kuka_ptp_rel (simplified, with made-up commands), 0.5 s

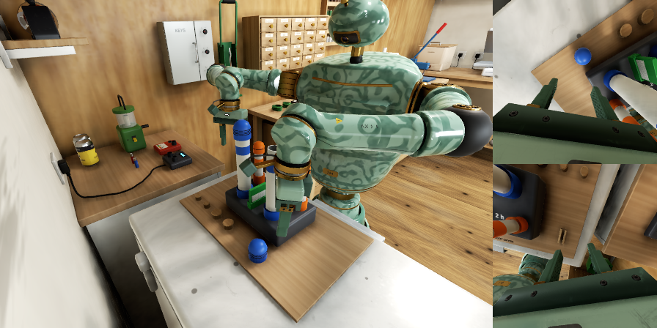R joints 116 70 -97 131 131 -108 76, 394 -281 161, 8 3 -100, 34 -94 0, 48. L joints 105 17 -91 69 129 -105 31, 596 77 151, 5 -9 -99, -81 -59 1, 64. Torso joints 284. Camera 940 298 516, -64 -59 -49, -67 74 -4

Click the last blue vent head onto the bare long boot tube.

R: PTP_REL {A1 0.07, A2 -0.16, A3 -0.01, A4 0.06, A5 0.06, A6 -0.04, A7 0.23}
L: PTP_REL {A1 -5.37, A2 -15.82, A3 -3.58, A4 -22.94, A5 -1.47, A6 0.60, A7 4.58}
